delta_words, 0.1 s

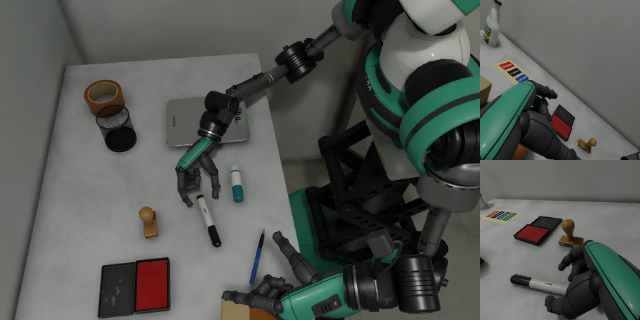R -83 803 468, 25 68 -69, -94 0 -34, 29, tips 15 17 124, 15 78 125, 6 43 74, -10 40 66, -22 39 60. L 26 585 220, -68 37 64, 65 -9 75, 72, tips 15 12 123, 15 -106 124, 6 -43 74, -10 -40 66, -21 -39 60. Camera 841, 0 81 58, 100 -1 0

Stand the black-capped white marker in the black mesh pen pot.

R down 5 near 1 tipaway 0 close 3t499500500i500498500m500500500r500500500l500500500 L right 0 close 1t500500500i500500500m500500500r500500500l500500500
